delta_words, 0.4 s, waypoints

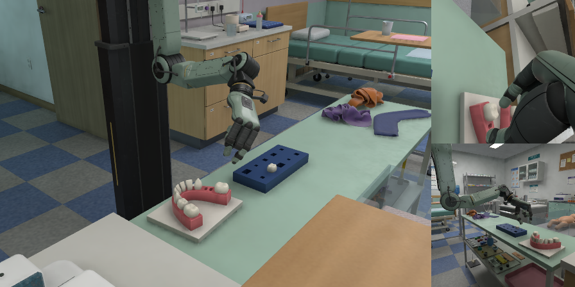R 46 482 995, -41 88 -24, 33 -10 -94, 21, tips 19 29 149, 20 84 151, 8 53 90, -13 49 80. Camera 605, 0 41 91, 100 0 0

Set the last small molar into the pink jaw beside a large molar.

R right 103 down 11 away 63 tipaway 5 ccw 25 open 1t500500500i500499500m500500500r500500500
